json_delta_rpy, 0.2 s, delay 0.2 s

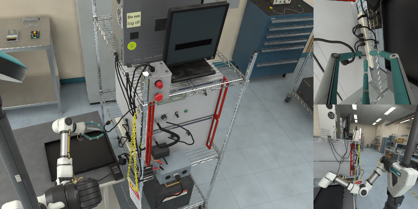R 648 -417 147, 4 -86 -52, 66 41 -63, 27, tips 0 -20 200, 18 10 200, -17 10 200. Base. Camera -675 -146 1608, 67 -32 -67, -38 -92 6

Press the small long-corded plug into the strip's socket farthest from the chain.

{"arm": {"position": {"x": 1.4, "y": -6.5, "z": 4.9}, "rotation": {"roll": -6.6, "pitch": 1.9, "yaw": 1.4}, "grip": 0.19, "thumb": {"thumb_x": 0.0, "thumb_y": -1.1, "thumb_z": 0.0}, "index": {"index_x": 1.0, "index_y": 0.6, "index_z": 0.0}, "middle": {"middle_x": -1.0, "middle_y": 0.6, "middle_z": 0.0}}}
